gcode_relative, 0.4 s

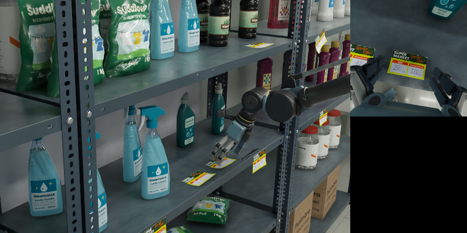R 662 454 884, 28 31 -91, 72 -69 -1, 120. Camera -942 878 1571, 94 -14 -31, -14 -99 2

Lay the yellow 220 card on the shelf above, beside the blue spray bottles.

G91 G1 X0.3 Y0.5 Z-10.9 A0.3 B0.2 C0.0 S119.6
